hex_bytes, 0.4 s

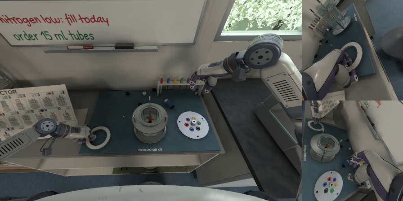R 203 344 350, 0 100 1, -77 0 63, 25, tips 15 27 124, 24 67 125, 6 67 125, -10 40 66, -22 39 60. L -355 650 244, 1 100 0, -96 1 -28, 5, tips 18 -32 107, 18 -60 108, 6 -44 68, -10 -40 60, -21 -40 55. Base. Head 0 50. Camera 1438, 0 77 64, 100 0 0

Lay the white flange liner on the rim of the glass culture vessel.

800800800800800800BE38008008008008008008008008008008008008008008008027F8749800800800FFF8017FE7F08008008008008007E28017F57F27F67F97E1800800800800800
